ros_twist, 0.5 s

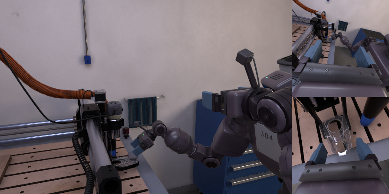R 559 -537 108, 76 -13 -63, -17 -99 0, 83. L 500 99 543, -4 -99 -10, -100 4 4, 94. Camera 867 565 685, -31 -92 -24, -95 32 -1

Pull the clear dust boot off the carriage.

right_twist: {linear: {x: 0.040, y: -0.002, z: -0.055}, angular: {x: -0.01, y: 0.01, z: 0.00}}
right_gripper: {position: 0.078}
left_twist: {linear: {x: 0.000, y: 0.000, z: 0.000}, angular: {x: 0.00, y: 0.00, z: 0.00}}
left_gripper: {position: 0.094}
